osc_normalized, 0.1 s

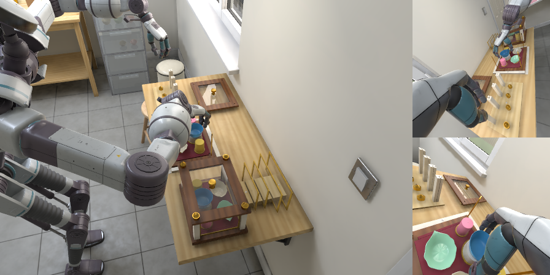R 702 6 90, 1 -1 -100, 86 51 0, 90, tips 21 3 153, 34 113 154, 9 113 155. L 620 462 236, 0 -1 -100, -71 70 0, 17, tips 21 -39 154, 34 -76 155, 9 -76 155. Base. Camera 479 -1037 1067, 19 69 -70, 97 -25 1

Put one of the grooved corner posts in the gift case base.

[0.001, -0.001, 0.037, 0.000, 0.000, 0.000, -0.52, 0.000, 0.000, 0.000, 0.000, 0.000, 0.000, 0.000, 0.000, 0.000, 0.000, 0.000, 0.000, 0.000, 0.000, 0.000, 0.71, 0.000, 0.000, 0.000, 0.000, 0.000, 0.000, 0.000, 0.000, 0.000, 0.000, 0.000, 0.000]
